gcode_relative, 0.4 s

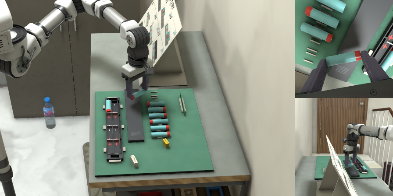R 633 -201 72, -1 -3 -100, -96 -28 2, 64. Camera 55 -1405 1115, 36 69 -63, 90 -44 2

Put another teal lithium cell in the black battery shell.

G91 G1 X-62.1 Y4.5 Z-0.5 A-0.2 B2.5 C36.3 S58.1
